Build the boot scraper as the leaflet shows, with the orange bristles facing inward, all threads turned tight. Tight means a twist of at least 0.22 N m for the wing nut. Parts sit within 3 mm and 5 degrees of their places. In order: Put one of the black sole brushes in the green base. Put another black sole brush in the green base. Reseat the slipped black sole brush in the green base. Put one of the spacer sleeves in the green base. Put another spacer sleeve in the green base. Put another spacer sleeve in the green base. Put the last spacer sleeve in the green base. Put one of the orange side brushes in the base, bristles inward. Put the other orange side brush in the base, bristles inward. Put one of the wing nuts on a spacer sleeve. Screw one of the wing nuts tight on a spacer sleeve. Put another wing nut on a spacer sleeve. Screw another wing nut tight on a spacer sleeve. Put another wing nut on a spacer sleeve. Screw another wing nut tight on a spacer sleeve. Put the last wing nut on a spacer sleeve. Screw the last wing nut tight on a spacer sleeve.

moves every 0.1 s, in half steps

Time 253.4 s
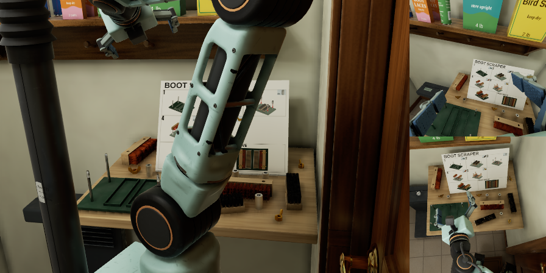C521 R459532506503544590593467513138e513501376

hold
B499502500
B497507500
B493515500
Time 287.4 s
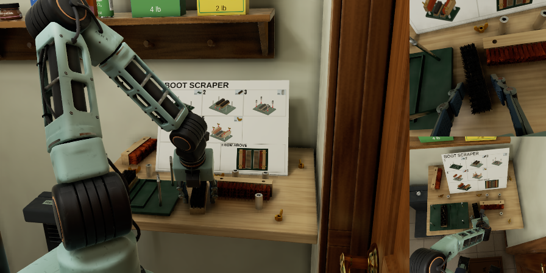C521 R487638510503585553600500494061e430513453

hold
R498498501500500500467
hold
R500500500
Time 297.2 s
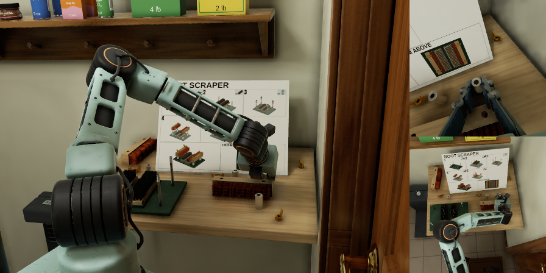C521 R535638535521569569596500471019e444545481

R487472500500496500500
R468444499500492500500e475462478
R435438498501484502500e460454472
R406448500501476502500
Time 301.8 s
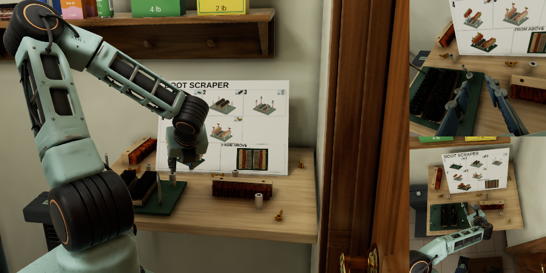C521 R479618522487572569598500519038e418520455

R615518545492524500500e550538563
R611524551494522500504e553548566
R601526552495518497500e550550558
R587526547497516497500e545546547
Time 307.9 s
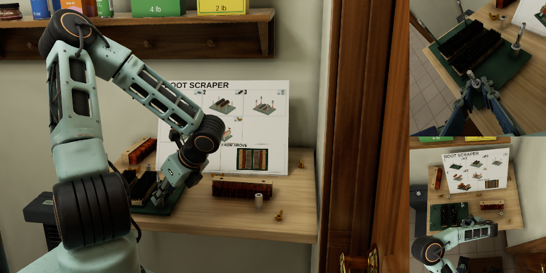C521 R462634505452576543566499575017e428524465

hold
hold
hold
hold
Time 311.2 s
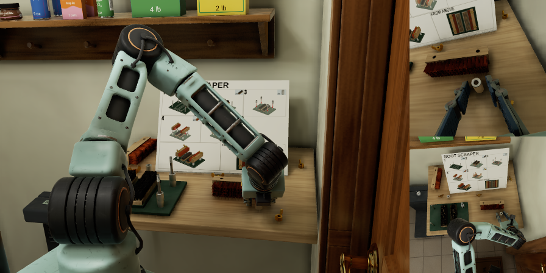C521 R527638502502569572600500497035e461534474

hold
hold
hold
hold
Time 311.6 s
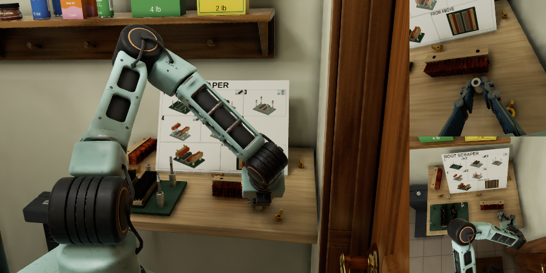C521 R527638502502569572600500497019e461534474

hold
hold
R499458502500496500500
R489422505500492500500
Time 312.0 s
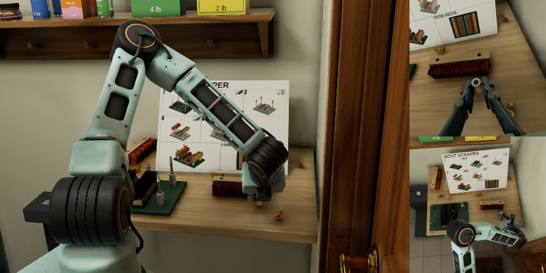C521 R527635502502569572600500498018e460532473

R452422522498480501500e450448465
R411446545500470500500e438462472
R389462556500466500500e434470476
R383468555501464502500e439474476
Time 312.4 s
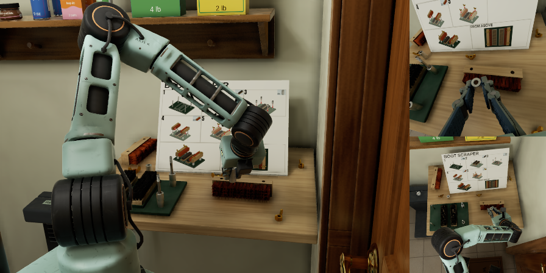C521 R510621510488570571599500517018e446522466

R382474553501464502500e443480475
R381476550502464501500e446482474
R379476542502464501500e450482471
R376476532501464502500e451480467
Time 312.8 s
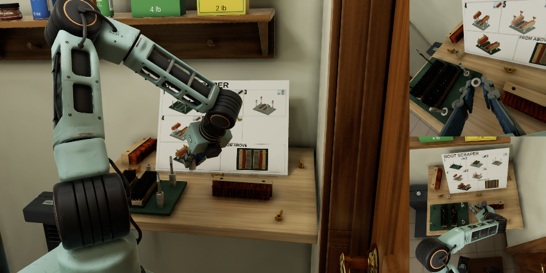C521 R483616521469570565590500543018e434518460

R375476520501464502500e454480464
R374476510501464502500e457480461
R371476501501464502500e460478456
R371476494500464500500e461478453
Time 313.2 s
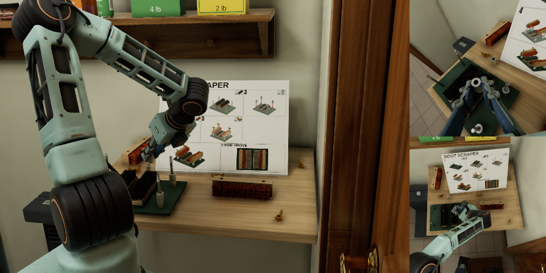C521 R452610523451570553574500568018e424513450

R373476487500466500500e465480452
R376480482501466502500e471482452
R381484479501466502500e476488461
R391490482501468502500e479494471
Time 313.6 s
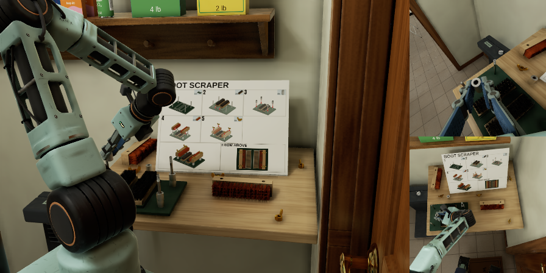C521 R425606519440570539554500584018e416509440

R419504488501476502500e483502491
R452514491501484502500e487508506
R478512496501492502500
hold
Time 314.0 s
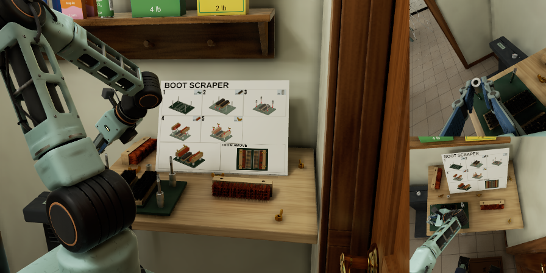C521 R415608518435569533545500589018e413510439

hold
hold
R493506490
R486512481
R489516484
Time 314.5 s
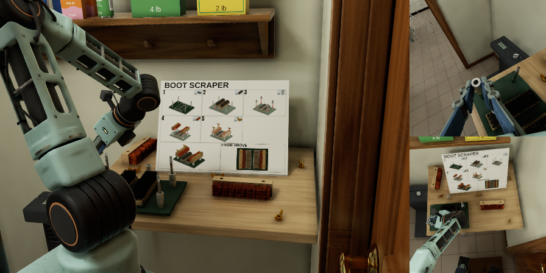C521 R413609516435569533545500589018e413510438

R496518495499498498500
R500518500
R501516502
R502508499
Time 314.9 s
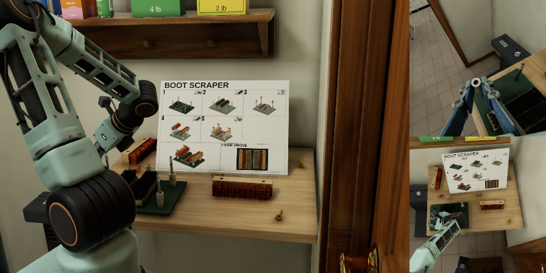C521 R413613515436569532544500590018e412511440

hold
R500500500
hold
R500506500
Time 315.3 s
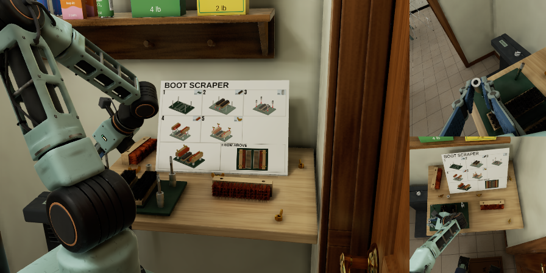C521 R413613515436569532544500590018e412511440

R499536498
R500568500e483540547
R502580501500502500500e478550554
R502574499e484548551
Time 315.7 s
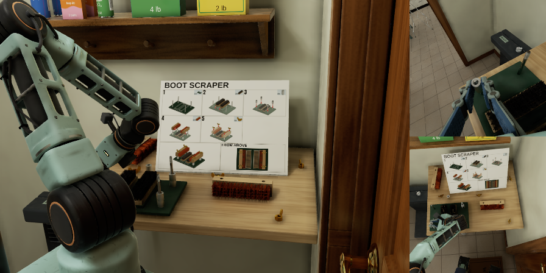C521 R413623515436569532544500590018e409519449

R500556500
R500538500
R499518498
hold
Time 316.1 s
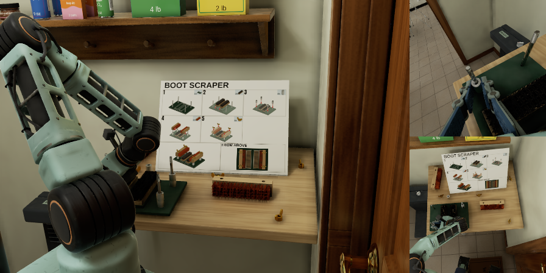C521 R413634515436569533545500589018e408524455

hold
hold
R500500500500500500513
hold
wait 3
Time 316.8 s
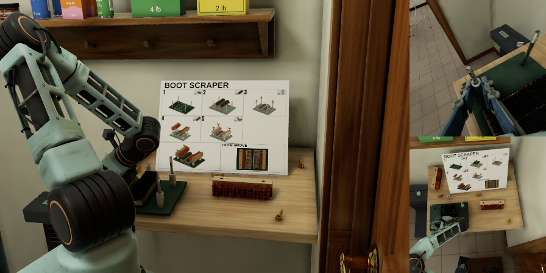C521 R413634515436569533545500589019e408524454

hold
hold
hold
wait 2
R517466493500502500500
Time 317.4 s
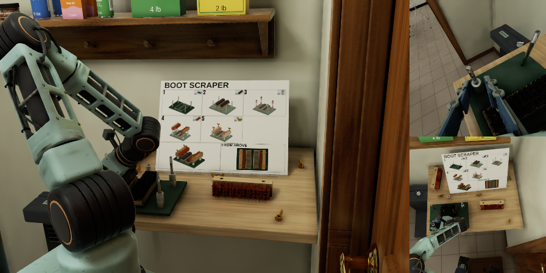C521 R413634515436569533545500589032e408524454

R536436487500510500504e521452458
R565436493500532500500e522448448
R584458511498554501503e517458453
R587478549498568501500e500480471
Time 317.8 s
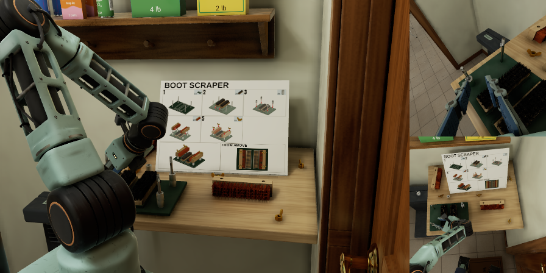C521 R426622515445570547565500576038e412514444

R575494586500570500500e479506492
R559504610499570498500e463524502
R548504621501568498504e454532507
R536506616501564498500e452540514
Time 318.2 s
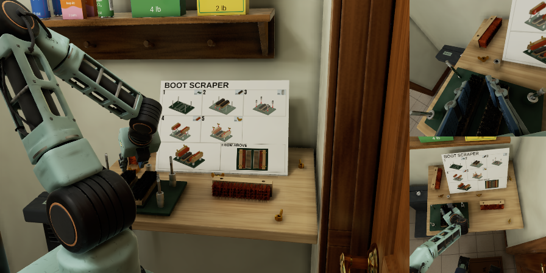C521 R441622537475570567594501534042e406518445

R529512606501560498500
R521520577501546498500
R512526547502532499500
R504518522502518499500
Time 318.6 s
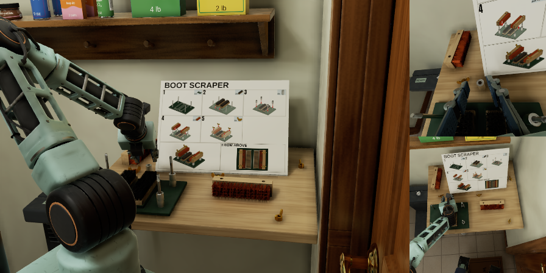C521 R446626554500570571600500500042e400525449

hold
hold
hold
R500528508
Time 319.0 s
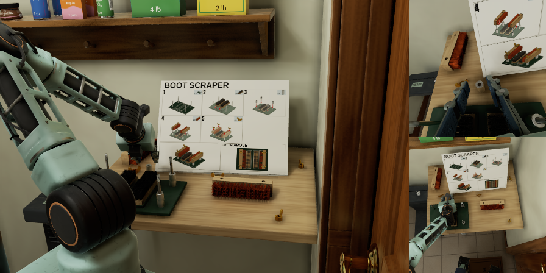C521 R445626554502570572600500497042e398526449

R501552516
R501554518
R501538512
R502520506
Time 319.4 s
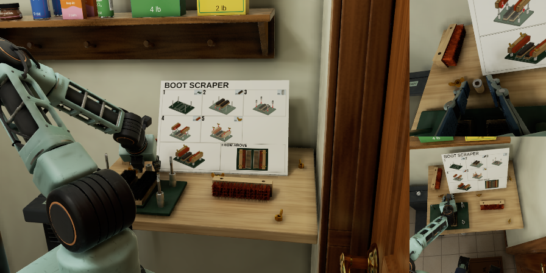C521 R446637558502570572600500497042e396536456

hold
hold
R499498498500500500467
R500500500
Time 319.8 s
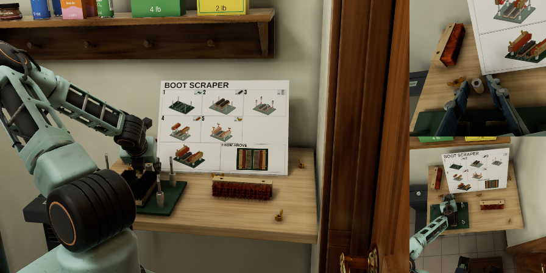C521 R446637558502570572600500497041e396536456

hold
hold
hold
hold
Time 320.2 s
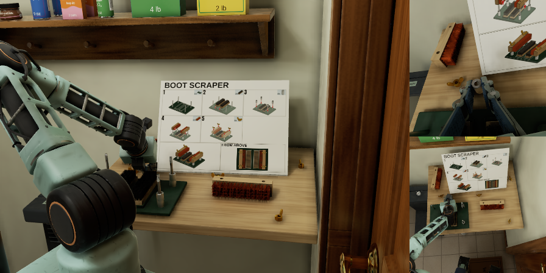C521 R446637558502570572600500497018e396536456

hold
hold
R488462493500494500500
R470424484500488500500e513436450
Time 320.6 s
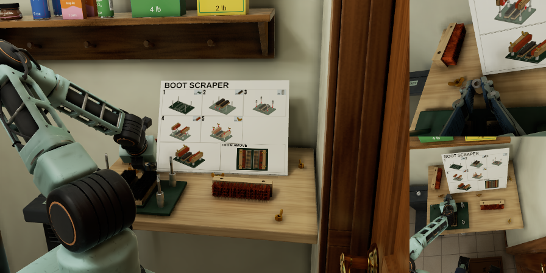C521 R445634558501569572600500499017e396534454

R447404470500480500500
R429406463500474500500
R421410459500470500500
R428422461498470501500
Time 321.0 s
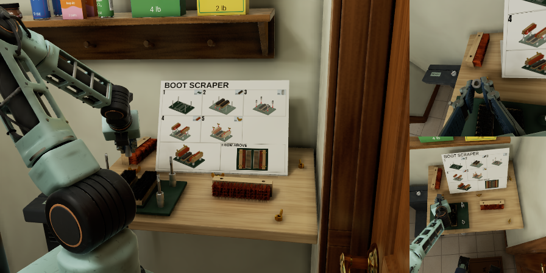C521 R431614550488569571599499516017e402515437

R443452469498472501500e531458456
R461482480500478500500
R479498492501488502500
R493500498
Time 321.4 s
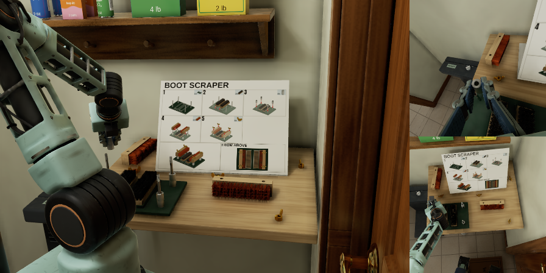C521 R422607545478569568595500531017e407510431

R500500500500498500500
hold
hold
R486508496
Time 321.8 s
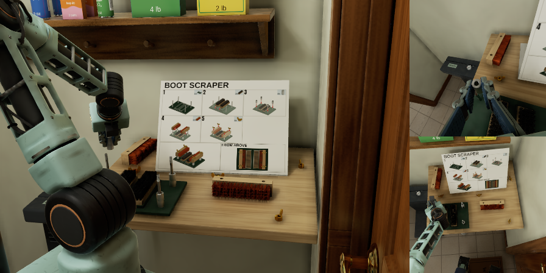C521 R422607545477569568595500532017e407510431

R475516493
R480520495
R493520498
R500522500
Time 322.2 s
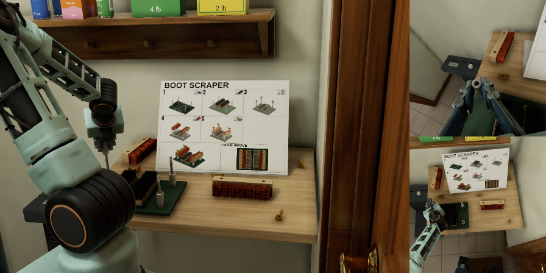C521 R418610544477569568595500532017e404511431

R500530500
R500552500
R500572500e460552541
R500576500e458558542
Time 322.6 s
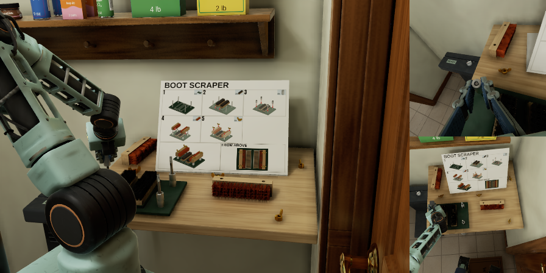C521 R418622544477569568595500532017e398519438

R502566499e466552535
R502548499
R500532500
R500516500
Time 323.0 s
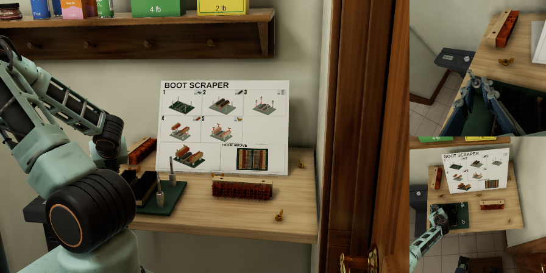C521 R418633544477569568595500532017e393528444

hold
hold
R499500498500500500514
hold
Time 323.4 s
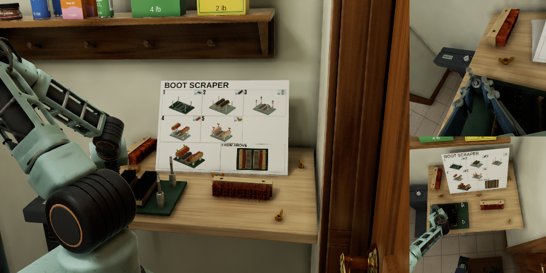C521 R418634544477569568595500532022e393528444

R500500500
hold
hold
hold
R506474479500502500500
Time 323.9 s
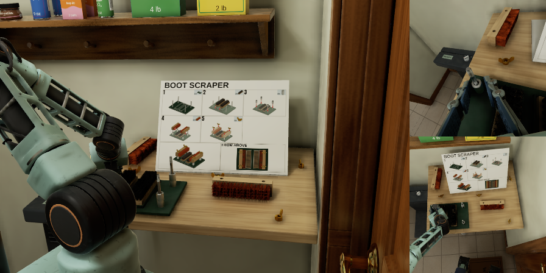C521 R418634544477569568595500532032e393528444

R515444458502504499508
R523422443509508502500
R533418449514512504516e525438422
R543422496516510512500e530462468
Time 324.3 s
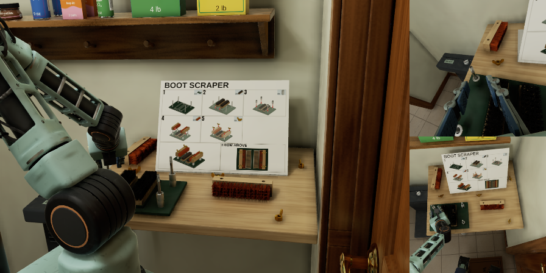C521 R423619534480565574596499526045e398515430

R548430550516508518515
R533444592507514517500
R510454603493520512513
R492470594485522506500
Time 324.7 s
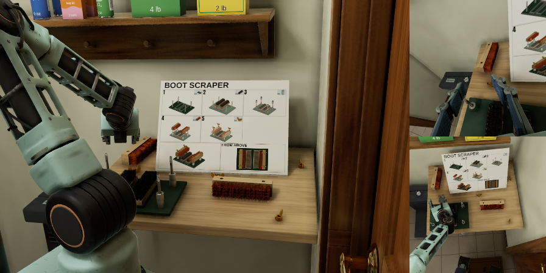C521 R429606550481560578598510517066e406512435

R489480584484522503500
R484488582484524501506e520508534
R489504591487526498500
R496522601490528495503
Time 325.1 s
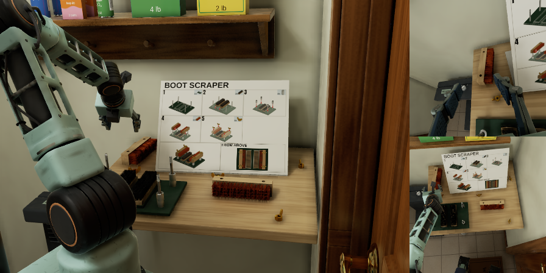C521 R427604568494569572599512497074e408515443

R501548602493530492500
R506564598497530490500
R510570585501526489500
R513568571505522488500
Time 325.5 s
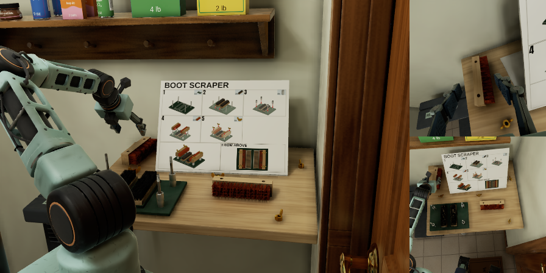C521 R429617589514572568597504476077e395543460

R510556553505516490500
R504542536504510493500
R503522518
R502510506
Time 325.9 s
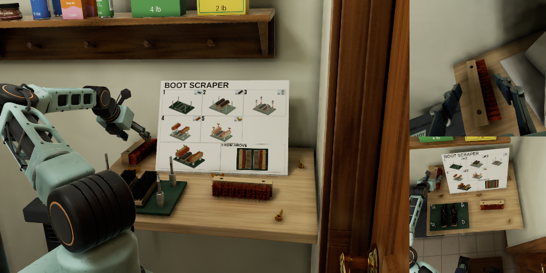C521 R431626597524570568595500467077e393560467

hold
hold
R498500501500500500500
hold
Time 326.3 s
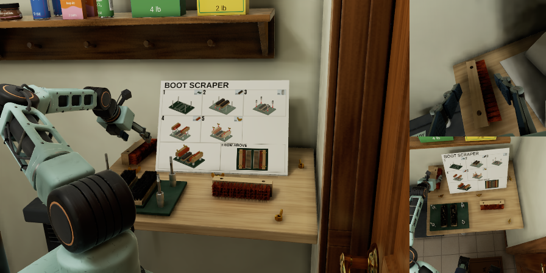C521 R431626598523569568595500467077e393560467

R501512502
R507540508
R508560514
R508556512500502500500
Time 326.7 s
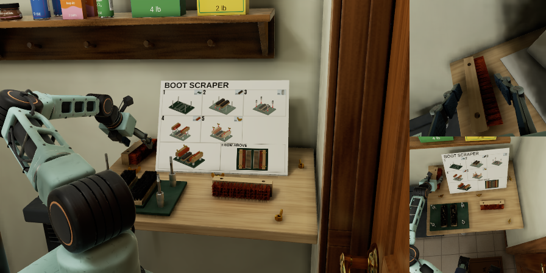C521 R432634599524570568595500467077e394564469

R505536509
R501516504
hold
hold
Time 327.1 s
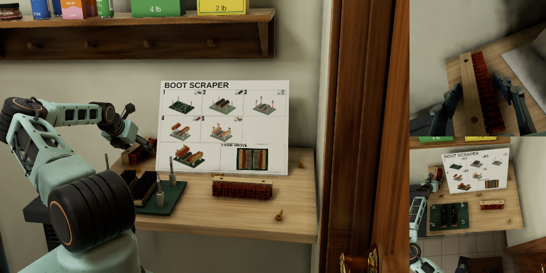C521 R432639600524570568594500467077e395568471

R500500500500500500465
hold
hold
hold
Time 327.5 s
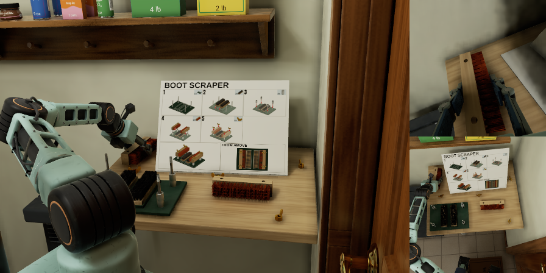C521 R432639600524570568594500466055e395568471

hold
hold
hold
hold
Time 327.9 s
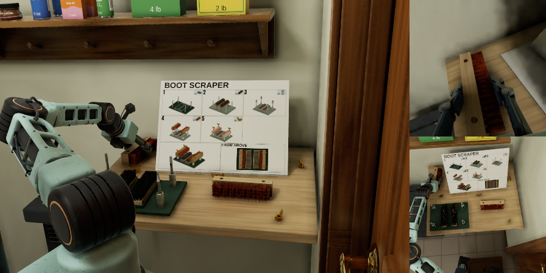C521 R432639600524570568594500466055e395568471

Re498504499
Re491520497
Re484540494
R500500500e484548494
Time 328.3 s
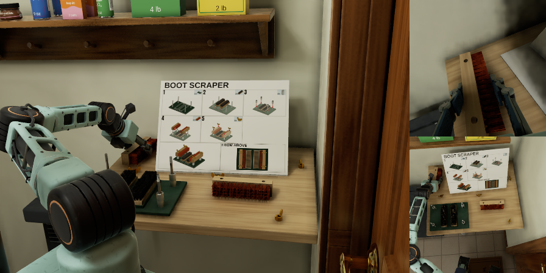C521 R432639600524570568594500467055e393572470

R501498502e488550495
Re490552495
hold
hold
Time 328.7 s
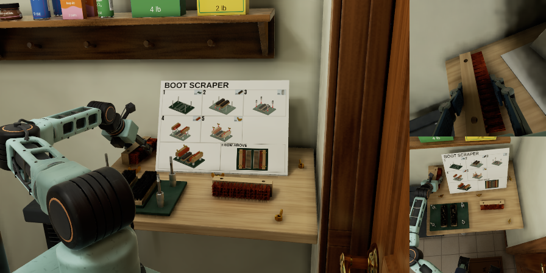C521 R432639601524570567594500467055e391582469

hold
hold
hold
Re497508497
R500498500
